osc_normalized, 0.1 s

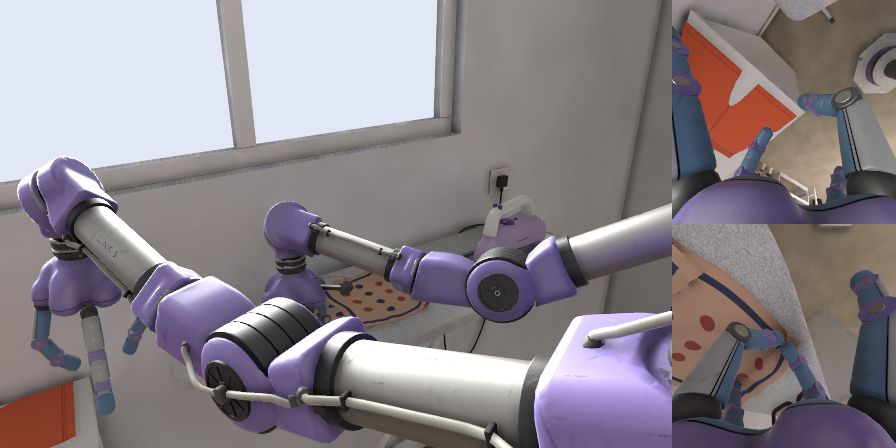R 713 -45 894, -5 1 -100, 31 95 -1, 0, tips 0 -15 174, 118 0 176, 0 5 171, -128 0 171. L 800 300 1043, 7 0 -100, -35 -94 -3, 60, tips 0 40 179, 145 0 158, 0 -39 179, -145 0 158. Camera 91 510 1491, 63 -69 -36, -75 -66 -4

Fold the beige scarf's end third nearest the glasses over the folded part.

[0.000, 0.000, 0.000, 0.000, 0.000, 0.000, 1.00, 0.000, 0.008, -0.002, -0.004, 0.000, 0.006, 0.000, 0.000, 0.000, 0.017, 0.000, 0.012, 0.000, 0.000, 0.000, 0.000, 0.000, 0.000, 0.38, 0.000, 0.000, 0.000, 0.000, 0.000, 0.000, 0.000, 0.000, 0.000, 0.000, 0.000, 0.000]
